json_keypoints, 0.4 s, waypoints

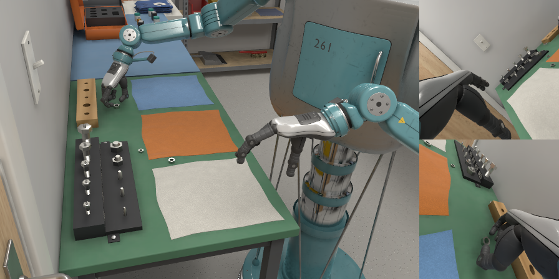R 280 -637 829, 0 0 -100, 99 12 0, 16, tips 17 25 106, 17 68 108, 6 43 74. L 407 10 983, 32 -27 -91, -69 59 -42, 96, tips 15 12 123, 21 -106 124, 4 -106 125. Base. Camera 971 323 1430, -66 -54 -53, -65 76 4
{"right": {"points": [280.2, -637.4, 948.9, 262.2, -639.4, 828.9, 297.6, -635.0, 828.8], "thumb": [17.4, 25.2, 106.2], "index": [17.1, 68.3, 107.5], "middle": [6.4, 43.5, 73.8]}, "left": {"points": [369.2, 42.3, 1091.5, 366.9, 43.5, 958.2, 447.5, -24.4, 1006.8], "thumb": [15.1, 11.9, 123.1], "index": [21.2, -105.6, 124.3], "middle": [4.1, -106.2, 125.3]}, "base": [0.0, 0.0, 0.000]}

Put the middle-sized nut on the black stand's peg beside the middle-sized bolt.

{"right": {"points": [280.4, -637.6, 932.6, 262.6, -639.6, 812.6, 297.9, -635.2, 812.5], "thumb": [17.5, 25.3, 106.2], "index": [17.1, 68.2, 107.6], "middle": [6.4, 43.7, 73.5]}}
